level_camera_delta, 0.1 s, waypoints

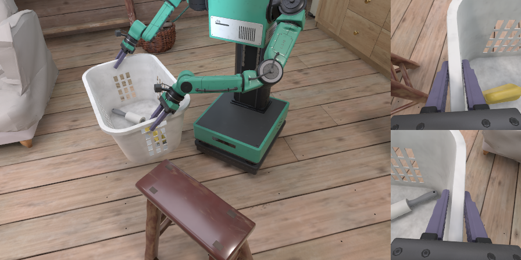R -477 698 1268, -65 68 -35, -46 1 89, 23. L -223 698 774, -67 69 -26, -45 -10 89, 22. Camera 1217, -5 69 72, 100 7 0

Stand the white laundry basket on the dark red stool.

R500478502502501501477 L501479499499500500478
